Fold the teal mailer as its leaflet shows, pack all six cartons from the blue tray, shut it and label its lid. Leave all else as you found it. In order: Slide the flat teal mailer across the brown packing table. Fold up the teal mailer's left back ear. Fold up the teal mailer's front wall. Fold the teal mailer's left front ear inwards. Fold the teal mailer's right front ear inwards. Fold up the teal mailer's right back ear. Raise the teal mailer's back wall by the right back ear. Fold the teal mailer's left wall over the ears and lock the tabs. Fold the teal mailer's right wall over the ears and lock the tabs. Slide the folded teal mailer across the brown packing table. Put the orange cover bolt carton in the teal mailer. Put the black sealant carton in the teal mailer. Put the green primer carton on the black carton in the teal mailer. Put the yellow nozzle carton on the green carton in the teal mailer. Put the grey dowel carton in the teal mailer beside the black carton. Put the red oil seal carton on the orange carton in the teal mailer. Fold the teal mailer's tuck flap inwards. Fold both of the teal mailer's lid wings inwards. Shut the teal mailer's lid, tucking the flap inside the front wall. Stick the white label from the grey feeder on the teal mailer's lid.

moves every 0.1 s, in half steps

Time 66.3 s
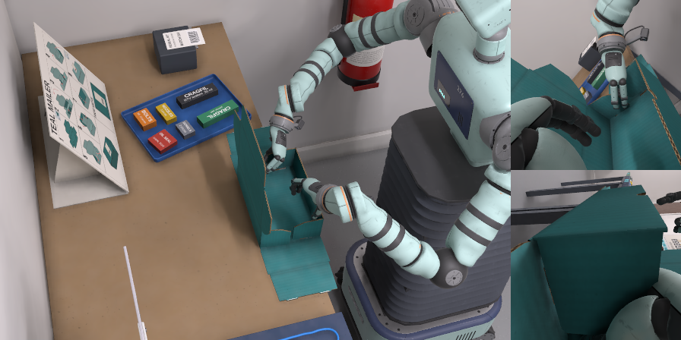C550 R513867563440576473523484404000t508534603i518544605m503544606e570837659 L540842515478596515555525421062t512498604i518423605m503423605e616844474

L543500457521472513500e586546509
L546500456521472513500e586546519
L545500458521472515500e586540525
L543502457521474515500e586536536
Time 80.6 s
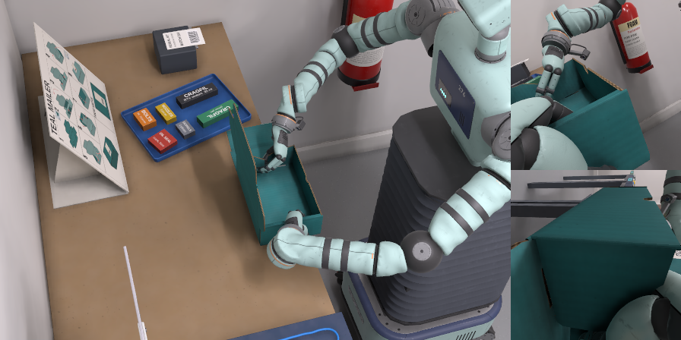C550 R513867564435571473523485404000t509535603i517545605m503544606e572838659 L540867514538589527524519405008t512471604i518451604m504450605e597823471

R497500503t501504499i500497499m500498499 L507524506t500499500i500501500m500501500
R499498506497498503500t500499500i499501500m500501500 Lt500501500i500499500m500499500
R499498506t500499500i499501500m500501500 L507524506t500501500i500498500
R497498505497500503500t500499499i499502499m500502499 Lt500502500i500497500m500497500
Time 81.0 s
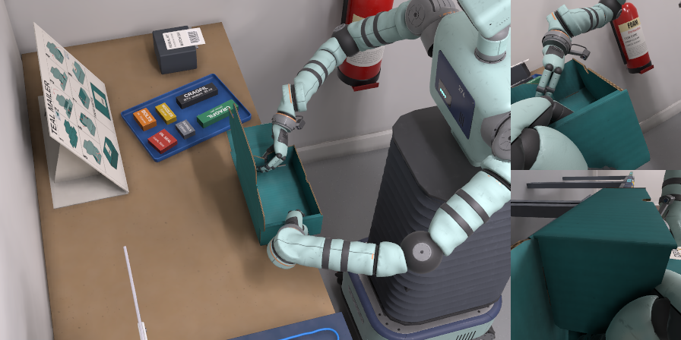C550 R513866564435570472524484404001t510532604i517546605m503545607e572837660 L540867515537588528524520405010t512473604i518450604m503450605e597823471

R496498507t500499499i500503499m500502499 L509524506t500499500i500499500m500501500
R496498507497500503500t501494500i500507500m500509499 Lt500503500i500496500m500497500
R497496505t501496501i500504501m500505500 L509520506t500510499i500491500m500490500
R499490506t503490501i500507501m500508500 L509512506t501511500i500491501
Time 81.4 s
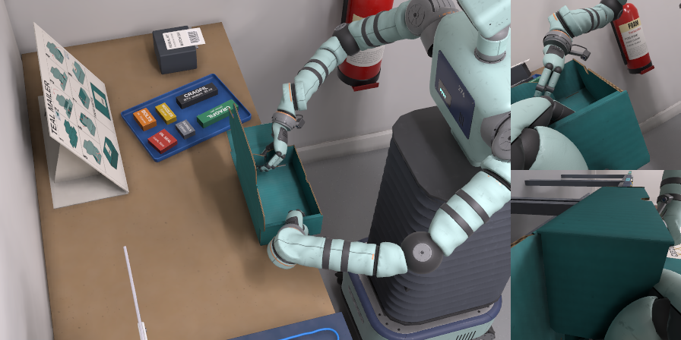C550 R513866566433569472524484404012t510527604i517551605m503552606e573837661 L540867515538588528525520405018t512476604i518445604m503446605e597824471

R498482508t503488500i500507500m500507500 L507502504t501502500i500499500m500497500
R500462508501498494500t502493500 L505488503495500495500t500503500i500496500m500496500
R502440511503498488500t500501500i500501500m500501500 L503474503489498502500t500505500i500494500m500494500
R512418511500498482500t500498500i500505500m500505499 L500460502485498513500
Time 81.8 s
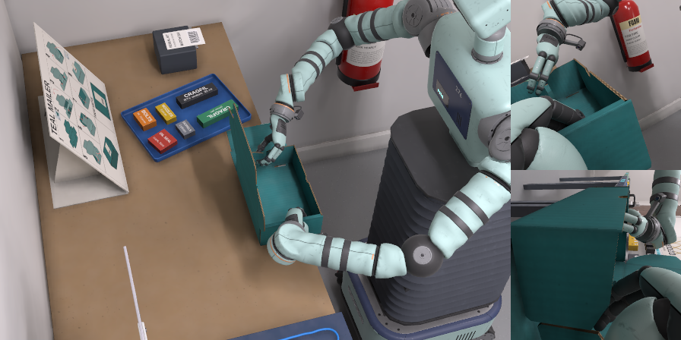C550 R512858568437572472524484404026t513519604i517558605m503558606e570832664 L540864515538589525526516405032t512483604i518439605m503438605e598823468

R521410513500500475500t500499500i500503500m500503500 L498452500480496522500
R525434523492508473500t500493500i500509500m500508500 L498448500480494524500
R525464531484514473500t500488500i500512500m500512500 L496450499480494524500
R527482533479518476500t500485500i500515500m500515500 L494452499479494526500
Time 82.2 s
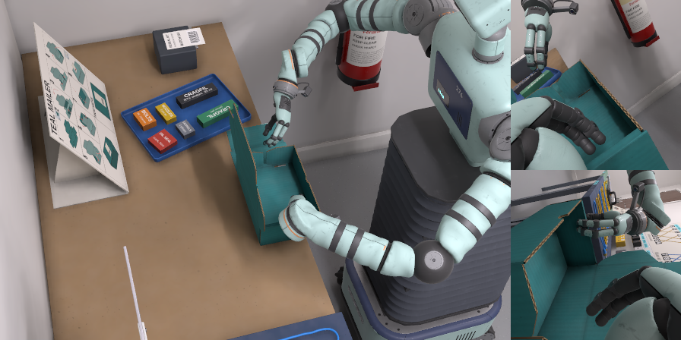C550 R517845572450581470515474405040t513513605i517566605m503566605e568823671 L539854514521597511527505404039t512487604i518435605m503435605e601818461

R526490535479520478500 L488454505479492526500t500503500i500497500m500497500
R524494535479520478500e546512530 L464464528486492523500t500504500i500495500m500496500
R524494535479520478500e549514528 L440480551493494521500
R524496535479520478500 L439512555494496515500
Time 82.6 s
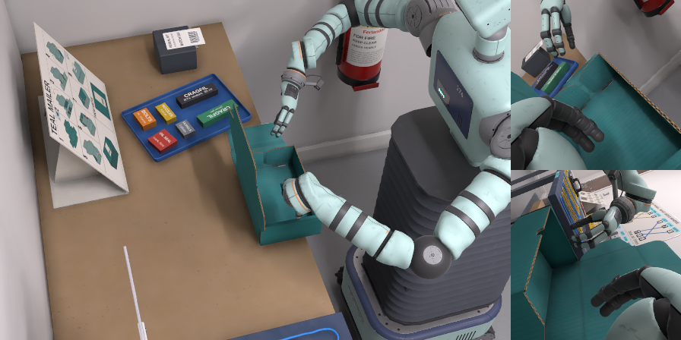C550 R523843580459584464494458409061t513502604i517577605m503577605e579824679 L530847520503600501532500405046t512490604i518431605m503431605e598814463

R526498537478520480500 L452548546497498512500
R526500537478520482500 L470578530498498508500
R526502535476522482500 L486588517
R526512537475522486500 L496558507
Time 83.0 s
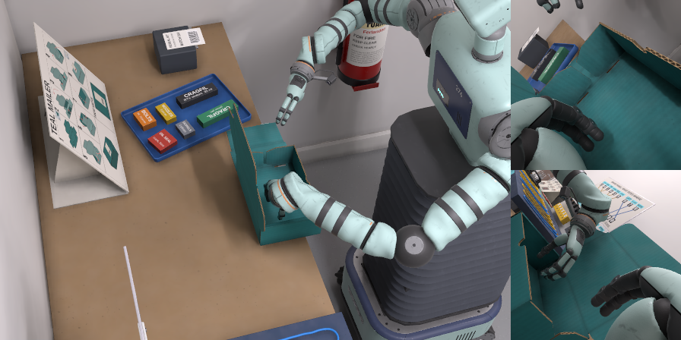C550 R528843588465582455473445421062t513502604i517577605m503577605e592827685 L522862527498600499534499406047t512490604i518430605m503431605e594821473

R523522539473522491500 L502522500
R519536540474522498500
R513552538474522504500e553494517
R507562537474522512500e507454531
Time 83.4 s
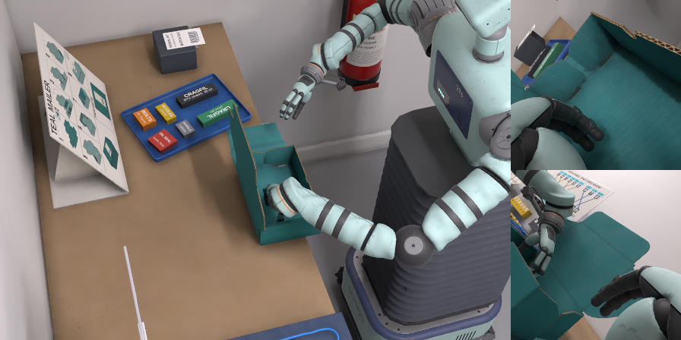C550 R532851597459573445460431439062t513502604i517577605m503577605e607828689 L522865527497600499534500406047t512490604i518430605m503431605e594823474

R505568538477522517500e487462519
R508568535477520519500e502504499
R506568534477520519500e515538481
R506570534476520521500e522556468
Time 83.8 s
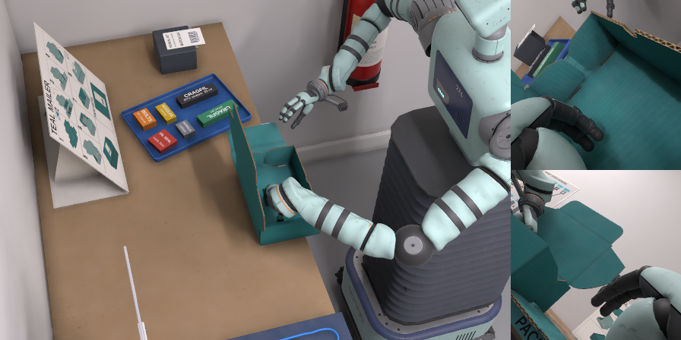C550 R532866605441556442462417459062t513502604i517577605m503577605e608827690 L522865527497600499534500406047t512490604i518430605m503431605e594823474

R506566532477520519500e522560460
R506542518486514513500e513540470
Re503518486
R500498498500502500500
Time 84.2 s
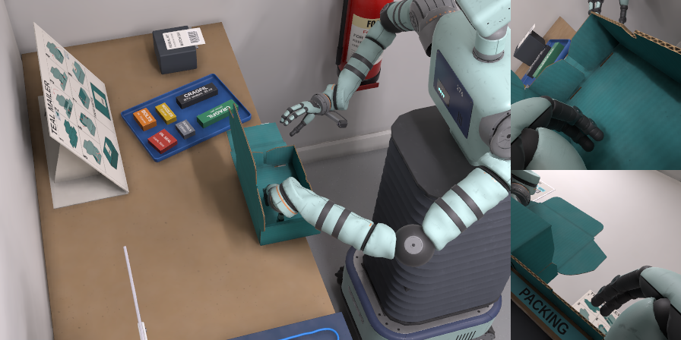C550 R533876609430543443468410472062t513502604i517577605m503577605e611835684 L522865527497600499534500406047t512490604i518430605m503431605e594823474

R500496500
hold
hold
R504496499 L504496499
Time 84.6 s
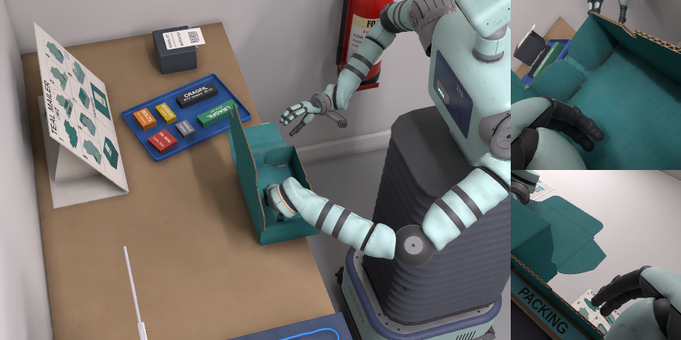C550 R533876610430543443467410472062t513502604i517577605m503577605e611835684 L522865527497600499534500406047t512490604i518430605m503431605e594823474

L505496495
hold
R502496499
hold
hold
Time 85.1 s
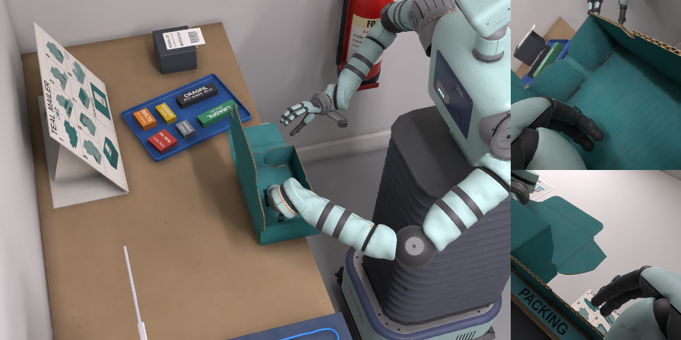C550 R533875609430543443467410472062t513502604i517577605m503577605e611835684 L522865527497600499534500406047t512490604i518430605m503431605e594823474

R499534498495498505500 L502512500501502502500
R496570493489498510500 L502528500501502504500
R486562482488498514500 L500530500499502504500
R476538473489500512500 L500524498
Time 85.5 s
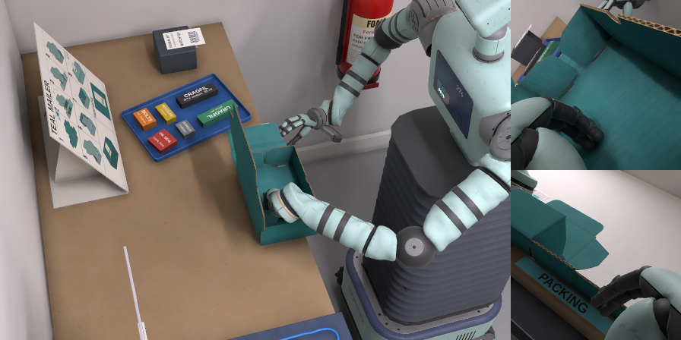C550 R530887607428533439475406479062t513502604i517577605m503577605e607843676 L522869527495600499532501405048t513492604i518431605m503431605e595825475

R468512470494498507500 L503518497
R466488471500496500500
R475456486505490495500 Li500500501
R487430501506480493500 Lt500499501
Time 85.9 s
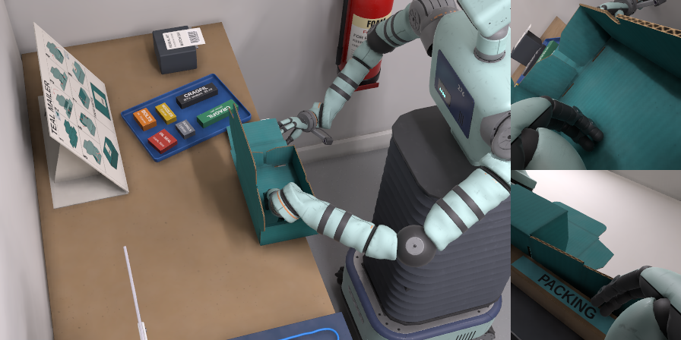C550 R525882603432533435476406477062t513502604i517577605m503577605e601845672 L522869527495600499532501405048t513492604i518431605m503431605e595825476

R496424501506472493500
R496430493507468496500
R496436484507466496500
R497440481507464496500
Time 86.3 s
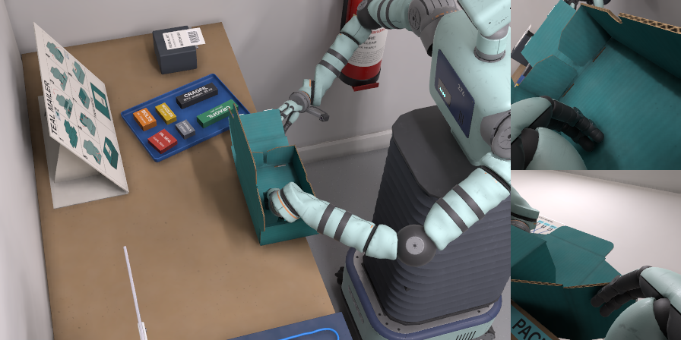C550 R525868601451539422479408467062t513502604i517576605m503577605e592831682 L522869527495600499532501405048t512492605i518431605m503431605e595825476

R499444477505464497500 Lt500498500
R500448475505464497500 Li500499500
R499452469507464498500i501502500
R497456462507464498500 Li500499500
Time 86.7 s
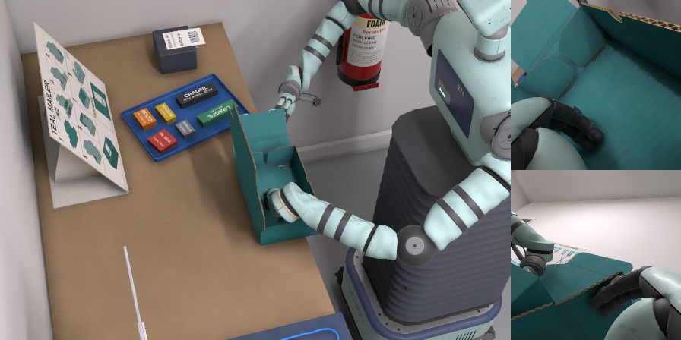C550 R525857595474543414487410458061t513502604i517575605m503577605e581819684 L522869527495600499532500405048t513492604i518431605m503431605e595825475

R497460452507464498500
R497464444504464499500
R497472437502468500500i500503500 Lt500497501i500499501
R496480431504472501500
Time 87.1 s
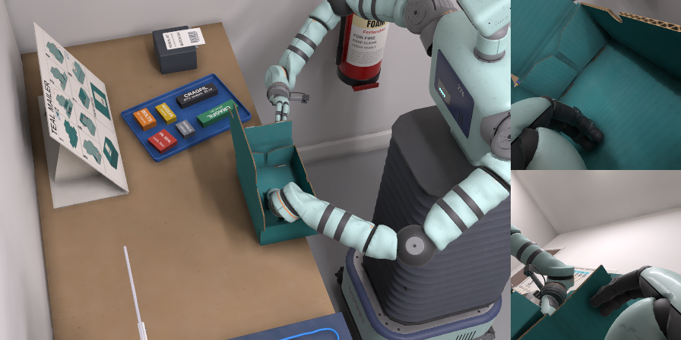C550 R525851582496546411498411454062t513502604i518577605m503577605e569815677 L522869527495600499532500405048t513491605i518431605m503431605e595825475

R500484432506478499500
R505486437508486500500 Li500498500
R508492452516492500500
R506496467527494500500 Lt500498500i500501500m500501501
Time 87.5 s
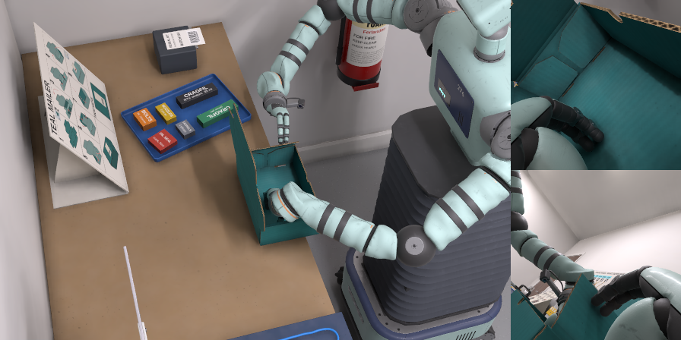C550 R527849571506554416503416446063t513502604i518578605m503577605e561813670 L522869527495600498532500405048t513491605i518431605m503431605e595825475

R503500478533496502500i501500500 Lt500493499i500505499m500502500
R504502484536496503500t500502500i500498500m500498500 Lt501489499i500507500m500504500
R503504486536496503500t500505500i500497500 Lt501489499
R501506488536496503500t500508500i500496500 Lt500492500i500505500m500501500
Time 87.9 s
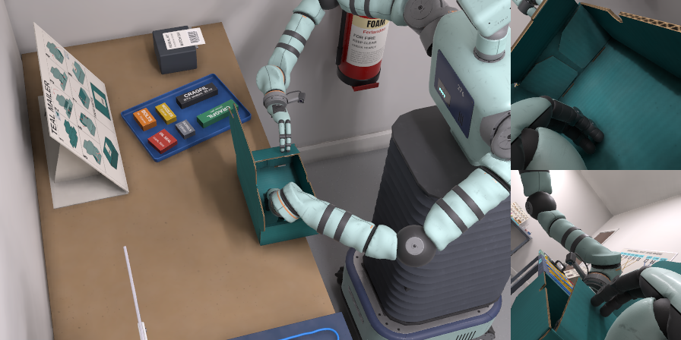C550 R527851568507574433507433426060t512504604i518576605m503576605e556803668 L522869527495600499532501405046t513491605i518431605m503434605e595825475

R501506488538496503500t501508500i500496500m501497500 Lt500494500i500504500m500498500
R500506490534498504500t501508500i500496500m500496500 Lt500495500i500503500
R500504492522498503500i500496500m500495500 Lt500496500i500502500m500498500
Rt501507500i500496500m500495500 Lt500497500i500501500
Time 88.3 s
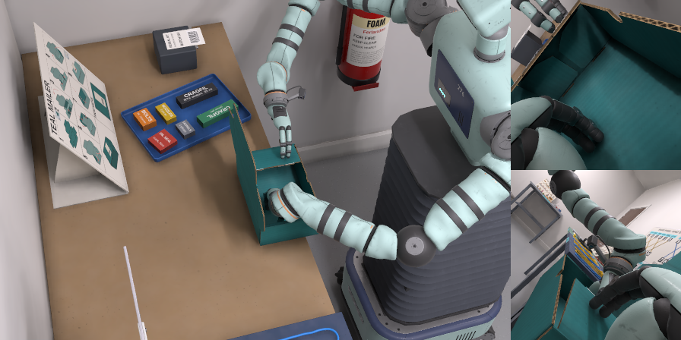C550 R527853568505586449509449414054t513507604i518572605m503574605e551792664 L522869527495600499532500405047t513491605i518431605m503432605e595825475

Rt500507500i500496500m500495500 Lm500499500
Rt500506500i500498500 Lt500498500i500501500
Rt500504500i499500500m500498500 Lm500499500
Rt500503500i500501500 Lt500498500
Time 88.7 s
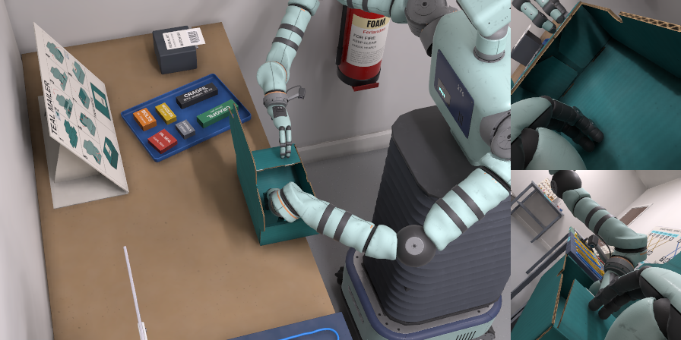C550 R527853568506586450509449414051t513507604i517571605m503573605e551792664 L522869527495600499532500405048t513492604i518431605m503431605e595825475

R501502494510498500500t500502500
R500508492524496502500t501500500i500499500m500499500
R499512489532494504500t500503500i500498500
R498514491532494504500t500508500i500495500m500498500
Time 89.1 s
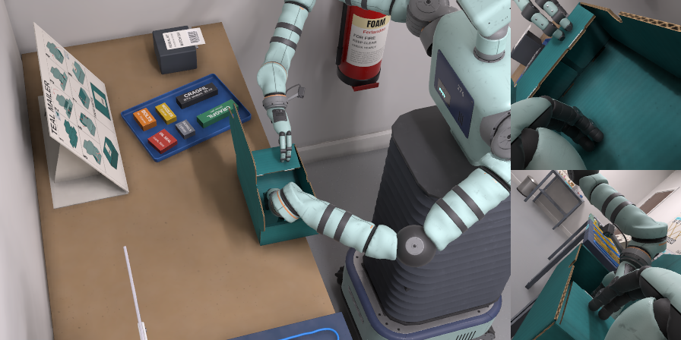C550 R527855567505594465513465407050t513508604i518570605m503572605e548784659 L522869527495600499532500405048t513492604i518431605m503431605e595825475

R499514494528494505500
R499514496524494504500t500508500i500496500m500497500 Lt500499500
R499514496520494503500i500496500m500497500
R499514496518496502500i500495500m500497500
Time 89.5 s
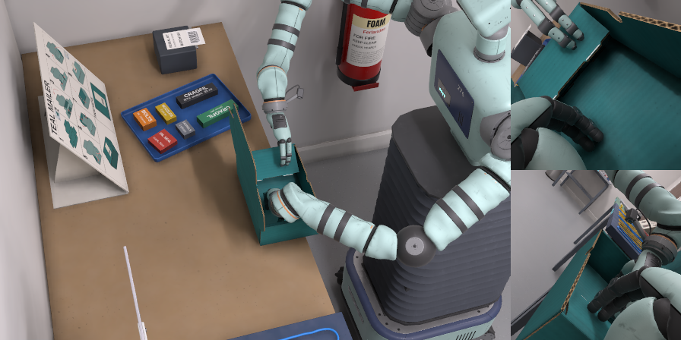C550 R527858567503598481517481403043t513512605i518567605m503569605e544776650 L522869527495600499532501405048t513492604i518431605m503431605e595825475

R499514496516496502500t500506500m500497500
R499516498514494501500t500506499i500496499m500497500 Li500500501
R499516498512494501500t500507499i500496500m500497500
R498514500510494502500t500507499i500496500m500497500
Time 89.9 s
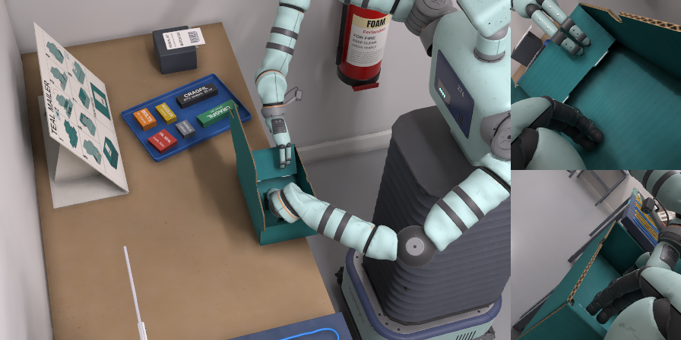C550 R526861568502600491521491403037t513515604i518563605m503566605e543772644 L522869527494600499532501405048t512492604i518431605m503431605e595825475

R498516501508494500500t500507499
R500518502506494493500t500507499i500496499m500497499
R499520504503494488500t500508499i500495499
R501522506501494486500t500508499i500494499m500497500
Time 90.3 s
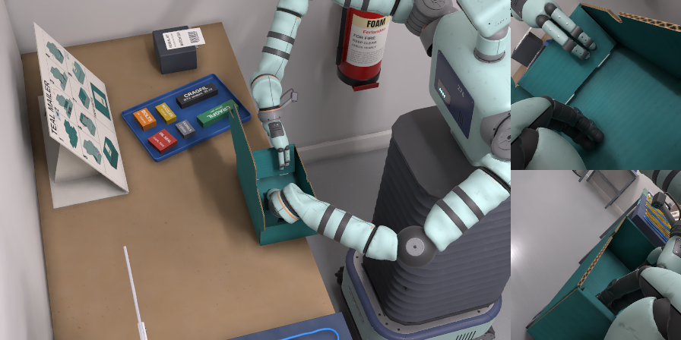C550 R526864569507600495525493403029t513520604i518560604m503563604e542774641 L522869527494600499532501405048t513491604i518431605m503431605e595825475

R501522506501494486500t501508499i500494500m500497500e495528488
R501522506499494487500t501508499i500494500m500497500e495526486
R501516504499494489500t501508499i500492499m500496500e497520489
Rt501509498i499489498m500496499e498514493
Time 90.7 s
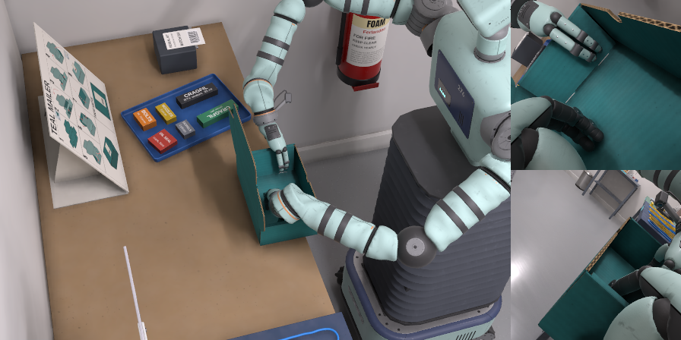C550 R526866570516599495528490404024t513524604i518560605m503561605e541778639 L522869527494600500532501405048t512491604i518430606m503431605e595825475

R501510502t501509498i499488497m500495499
Rt501510497i500488497
R501508504t501511497i500487497
R501506504t501512497m501495499
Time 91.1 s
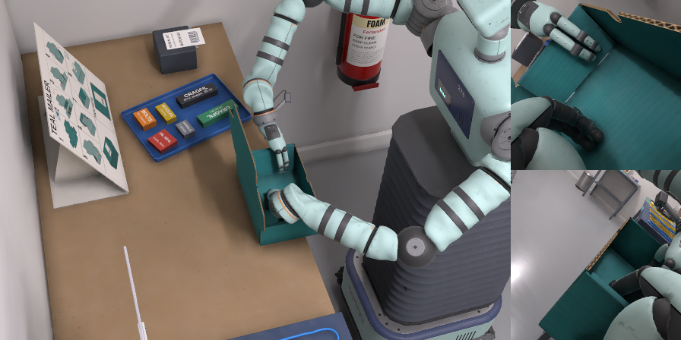C550 R526866570516599495528490404022t513525603i518559605m503560604e541779639 L522869527494600500532501405048t512491604i518430606m503431605e595825475

R501504504498500500500t501513496i499486496
R501502506496500499500
R501502506497500497500t501514496i500485496m500494499
R501500506497500497500t501515495m500493498
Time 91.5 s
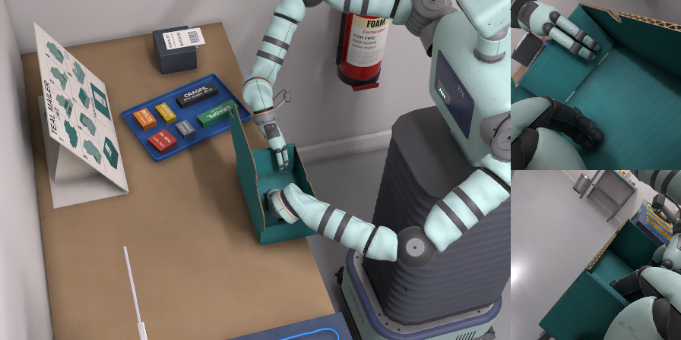C550 R526866570516598492527488405021t513526603i518559605m504560605e541779640 L522869527495600500532501405048t513491604i518430606m503431605e595825475

R501498506i500483495
R501496504496498499500t502516494m500492497
R501496504t502516494i499481494
Rt502517494m500491497
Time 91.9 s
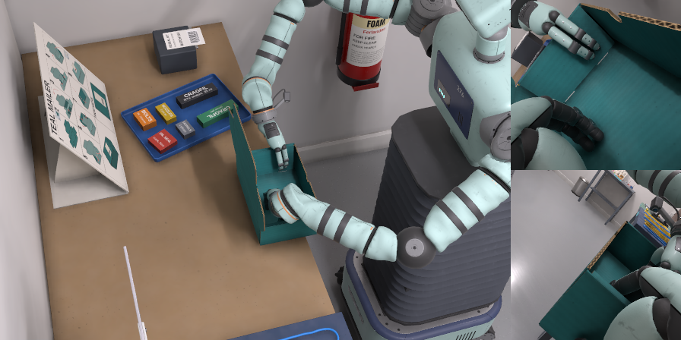C550 R526866571517598491527486405020t513527603i518559605m503559605e541780641 L522869527495600500532501405047t513490604i518430606m503431605e595825475

Rt502518493i499481493
Rt502519492i499481493
Rt503523491i499479493m501490497
hold
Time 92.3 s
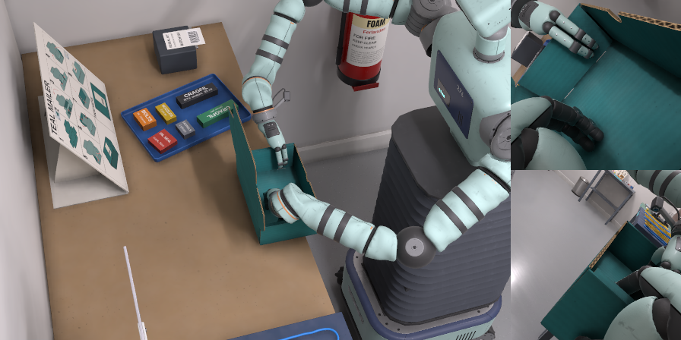C550 R526866571517598491528486405012t513529603i517553604m504554603e541780642 L522869527495600500532501405047t513491604i518430606m503431605e595825475

hold
hold
R501496494t501511496i500494498m500499500
Rt500501500i500501500m500502501
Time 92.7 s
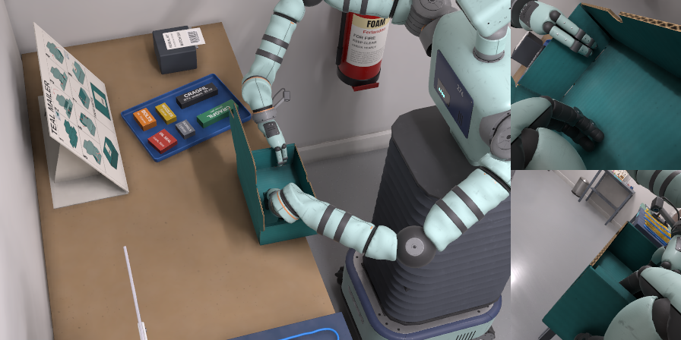C550 R526866572517598491528486405006t513530603i517548603m504549602e541780642 L522869527495600500532501405048t513491604i518431606m503431605e595825475

R502498492t500498500i500504501m500504501
R502500492t500497500i500504501m500504501
R502502492i500504500m500504500
R502504492t500498499i500504500m500504500
